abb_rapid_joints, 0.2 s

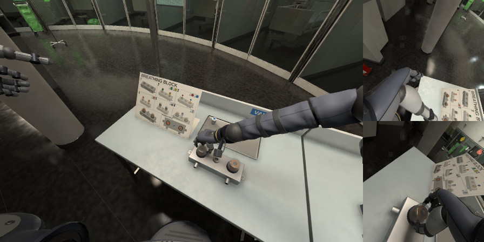R joints 103 25 -140 105 44 -10 57, 488 -50 89, 0 1 -100, 48 88 1, 31, tips 15 15 124, 15 78 126, 6 44 74, -10 40 66, -21 39 59. L joints 36 112 3 128 95 -92 149, 393 409 509, 71 -27 -65, 6 -90 43, 96, tips 15 12 123, 21 -106 124, 4 -106 125, -13 -107 122, -28 -104 102. Torso joints 771. Base. Camera 129 10 662, 68 8 -73, 12 -99 0
T_ROB_R: MoveAbsJ [103.2,24.8,-140.4,104.8,44.5,-10.2,57.1], vmax, fine, tool0;
T_ROB_R: g_MoveTo 31.3;
T_ROB_R: Set_thumb [15.2,14.7,124.5];
T_ROB_R: Set_index [15.3,78.1,125.8];
T_ROB_R: Set_middle [5.7,43.8,74.2];
T_ROB_R: Set_ring [-9.9,39.9,66.2];
T_ROB_R: Set_little [-21.5,39.5,59.4];
T_ROB_L: MoveAbsJ [35.8,112.3,3.4,128.1,95.3,-92.0,148.9], vmax, fine, tool0;
T_ROB_L: g_MoveTo 96.0;
T_ROB_L: Set_thumb [15.0,12.0,123.1];
T_ROB_L: Set_index [21.1,-105.7,124.2];
T_ROB_L: Set_middle [4.0,-106.2,125.3];
T_ROB_L: Set_ring [-12.6,-106.9,121.5];
T_ROB_L: Set_little [-28.2,-104.4,102.2];
Set_torso [770.6];
Set_base [0.0,0.0,0.0];

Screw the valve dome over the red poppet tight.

T_ROB_R: g_MoveTo 15.2;
T_ROB_R: Set_thumb [15.7,22.7,123.5];
T_ROB_R: Set_index [15.7,68.6,124.5];
T_ROB_R: Set_middle [6.7,43.8,71.7];
T_ROB_R: Set_ring [-9.9,39.9,63.7];
T_ROB_R: Set_little [-21.0,39.5,57.4];
T_ROB_L: MoveAbsJ [35.7,112.3,3.4,128.2,95.3,-92.0,148.9], vmax, fine, tool0;
Set_base [-0.2,0.0,0.0];
